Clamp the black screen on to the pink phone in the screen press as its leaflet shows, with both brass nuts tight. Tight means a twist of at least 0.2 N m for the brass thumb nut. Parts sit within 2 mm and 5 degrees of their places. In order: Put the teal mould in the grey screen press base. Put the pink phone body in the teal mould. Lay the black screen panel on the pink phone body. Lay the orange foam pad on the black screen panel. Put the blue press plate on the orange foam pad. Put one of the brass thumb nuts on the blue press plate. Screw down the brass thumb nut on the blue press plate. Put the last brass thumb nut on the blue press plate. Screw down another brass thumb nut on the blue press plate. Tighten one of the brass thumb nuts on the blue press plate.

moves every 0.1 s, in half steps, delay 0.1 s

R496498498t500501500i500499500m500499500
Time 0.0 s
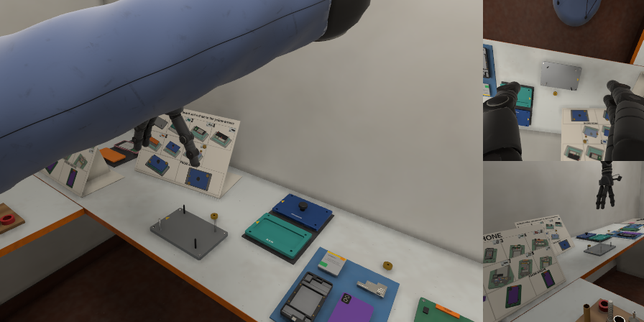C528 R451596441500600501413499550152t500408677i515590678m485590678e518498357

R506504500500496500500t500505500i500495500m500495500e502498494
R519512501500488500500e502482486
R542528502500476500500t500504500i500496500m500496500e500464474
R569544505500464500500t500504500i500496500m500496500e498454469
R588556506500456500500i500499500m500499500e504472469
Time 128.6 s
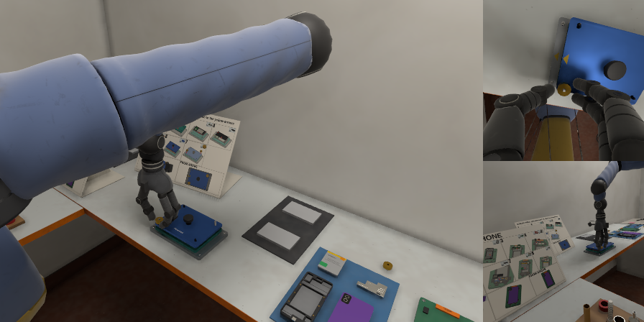C528 R438660452500600500590500457031t500472677i515526678m485527678e525523415

hold
Rt500501500
Rt500505500i500495500m500495500
hold
Rt500505500
Rt500505500i500495500m500495500
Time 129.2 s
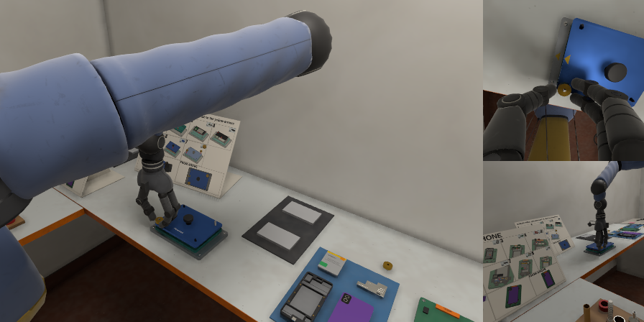C528 R438660452500600500591500458023t500477677i515523678m485523678e525522415

Rt500505500i500495500m500496500
Rt500499500m500496500
Rt500499500i500499500m500495500
R499498497i500501500
R498498499500524500500i500501500m500495500
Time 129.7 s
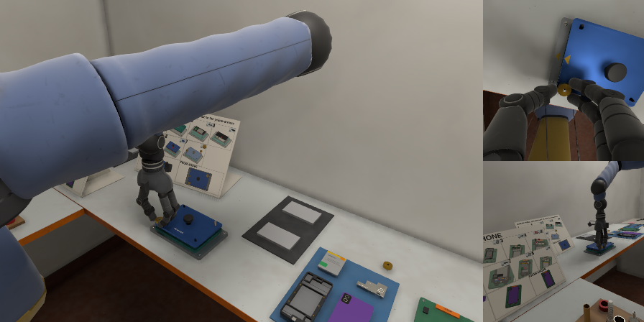C528 R438660452500600500591500458018t500477677i515519678m485517678e525522415

R498498499500564500500t500504498i500497499m500499499
R497498501500590500500t500508497i500494498m500497498
R497498501501598498500t500512496i500491497m500494497e509520495
R498498499501598498500t500512496i500492497m500492497
R498498499501598498500e512518492
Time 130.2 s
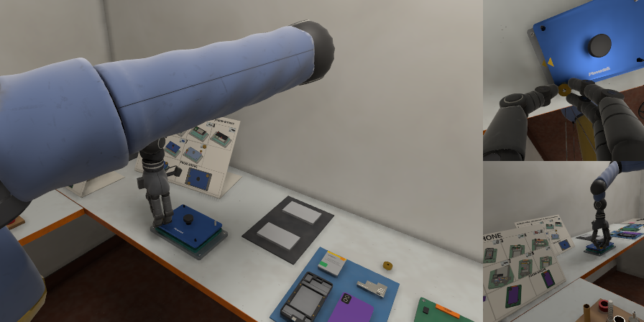C528 R438660452500600500545500411014t500480676i515517677m485516677e527526414

R499498497500598500500
R499498497500596500500e510518491
R499498497500598500500
R499498497501598498500
R499498497501598498500e507520494
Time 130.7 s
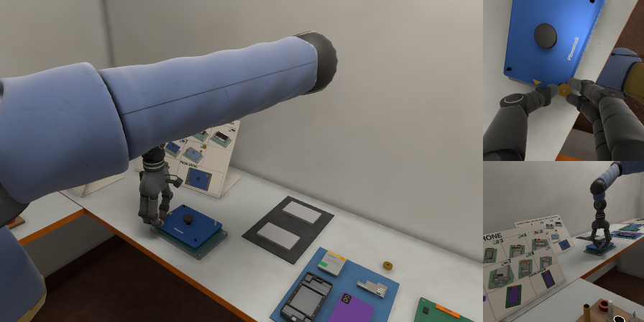C528 R438660452500600500458500409014t500480676i515517677m485515677e529531412

R500498496500598500500
R500498496500598500500e511516489
R500498496500598500500
R498496495500598500500
R498498495500598500500e508518497
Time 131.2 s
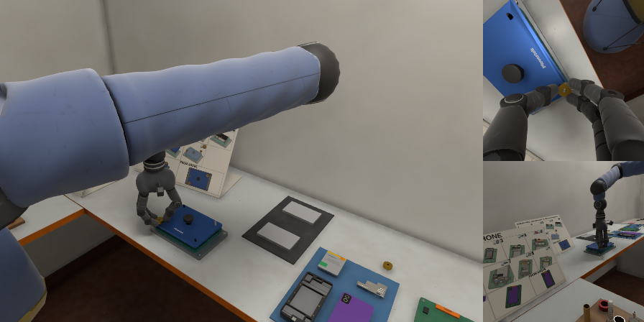C528 R439660452500600501403500476013t500480676i515517677m485516677e530536411

R496498494500598500500
R495496496498598499500
R495498496500598500500
R495498496500598500500e506514496
R495498496500598500500
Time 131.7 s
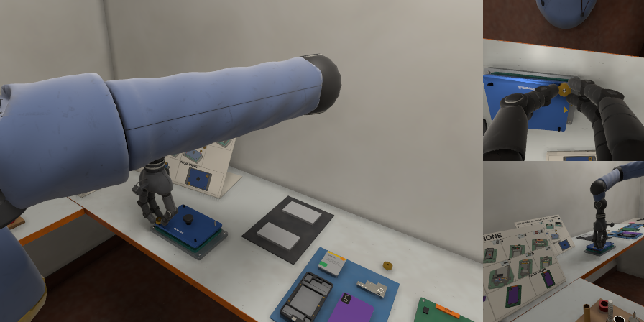C528 R439660452500600501422499562013t500480676i515517677m485516678e531541410

R495498496500598500500
R495496496500598500500e505516493
R494498498500598500500t500509497i500493498
R494498498500572500500t500504499i500496499m500496499
R494496498500534500500t500499500i500500499m500501500
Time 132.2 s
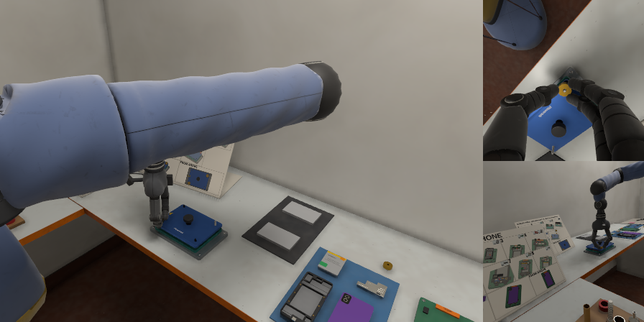C528 R439660451500600500498500600013t500480676i515517677m485516678e532544409

Rt500498500i500501500m500502500
R496498498t500497500i500503500m500503500
Rt500496500i500504500m500503500
Rt500494500i500507500m500508500
Rm500509500
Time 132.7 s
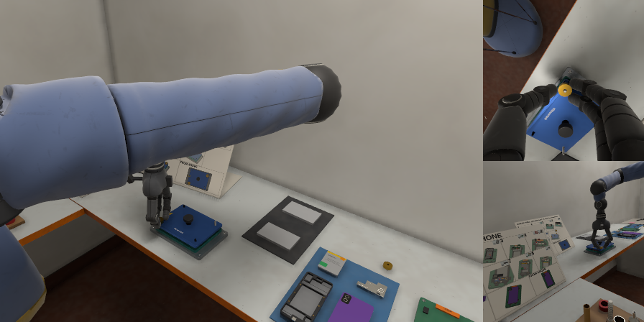C528 R439660451500600500506500600021t500476676i515521678m485520678e532545409

Rm500508500
hold
hold
R498494499501474498500
R498492499500436500500e499482502
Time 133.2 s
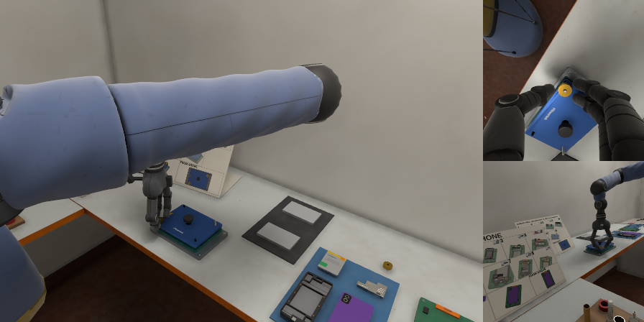C528 R439660451500600500504500600032t500472676i515526678m485528678e532545409

R498490499500412500500m500499500
R498490499500404500500m500498500
R498492499500404500500
R500496500498404499500e502482501
R499498502498404499500
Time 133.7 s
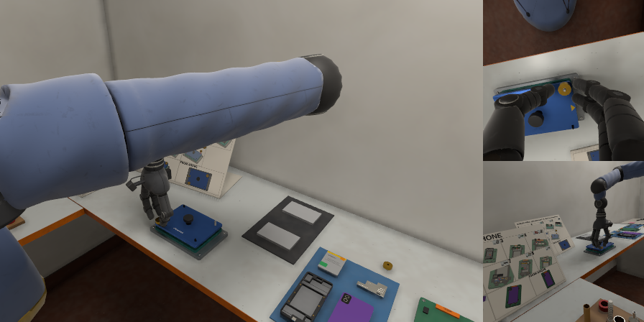C528 R439658451500600500430500572031t500472676i515526678m485527678e532541409

R497498501500404500500
R496500498500404500500e503490497
R498496499500404500500
R497496501500404500500
R497496501500404500500e497486501
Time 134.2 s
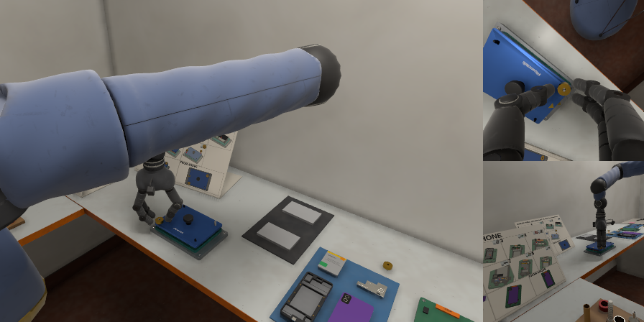C528 R439658452500600500400500491031t500472676i515526678m485527678e531536410

R497498501500404500500
R496496500500404500500e494482504
R496498498500404500500
R496498498500404500500
R496498498500404500500e495486502
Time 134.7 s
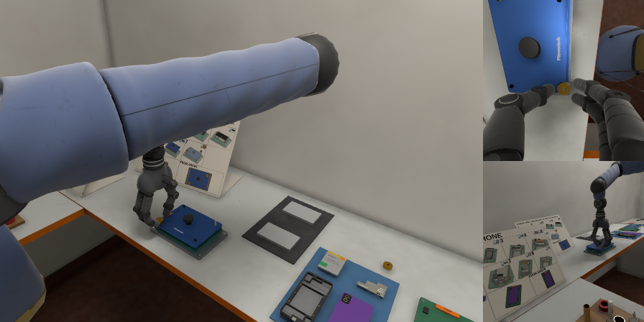C528 R439658452500600500444500417031t500472676i515526678m485527678e529532412

R496496500500404500500
R497498501500402500500
R496500498500404500500e497488501
R496502498500404500500
R496504498500404500500
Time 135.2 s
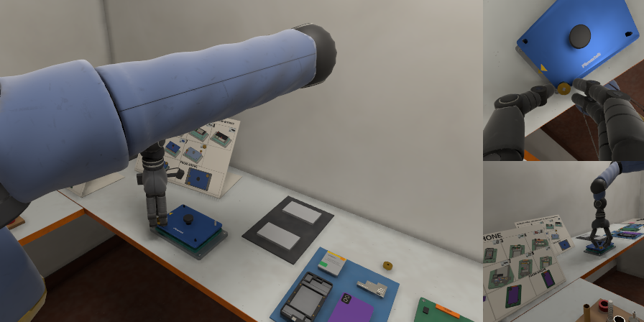C528 R438658452500600500530500404031t500472676i515526678m485527678e528528413

R496504498500404500500e494488504
R496502498500430500500
R498500499500468500500
R499500497500492500500
hold
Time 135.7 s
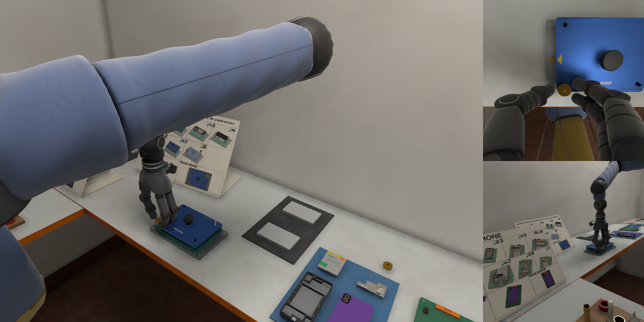C528 R438660452500600500578500437031t500472676i515526678m485527678e526525414

hold
Rt500504500i500496500m500496500
hold
Rt500504500m500496500
Rt500504500i500496500m500496500
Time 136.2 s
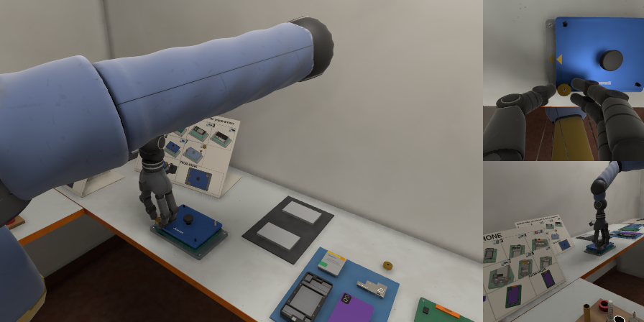C528 R438660452500600500578500437025t500476676i515523678m485524678e526525414

Rt500504500i500496500m500496500
Rt500504500i500496500m500496500
Rt500499500i500496500m500496500
Ri500499500m500496500
R498496499500526500500i500501500m500496500
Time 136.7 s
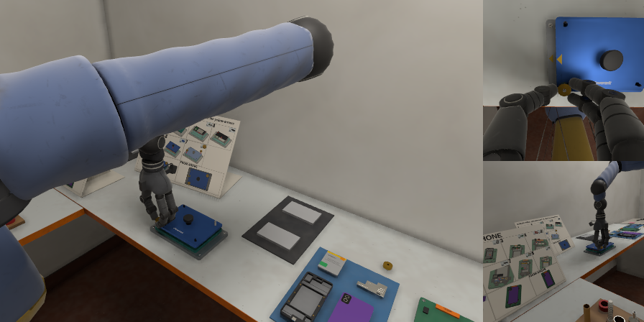C528 R438660452500600500578500437018t500477677i515519678m485518678e526525414

R498496499500564500500m500496500
R498498499500590500500m500495500e510520491
R498498499501596498500t500504499i500497499m500498499
R497498501501598498500t500508497i500493498m500495498
R500498500500598500500t500513495i500490497m500493496e510516491
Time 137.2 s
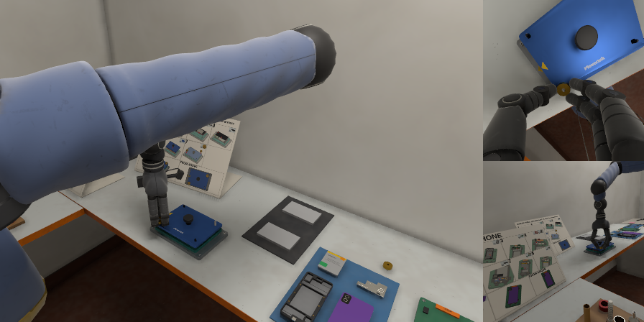C528 R438659452500600500523500403017t500477677i515519678m485515678e527528413

R501498498500598500500t500511496i500492498
R499498497501598498500m500492497
R499498497501598498500
R499498497500600500500e508518492
R499498497500598500500
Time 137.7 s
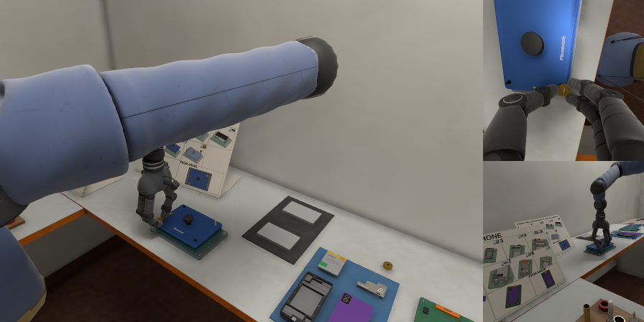C528 R439659452500600500438500422014t500479676i515516677m485515677e529533412

R499498497500598500500
R499498497500598500500e508520490
R500498496500598500500
R498498495501598498500
R498498495501598498500
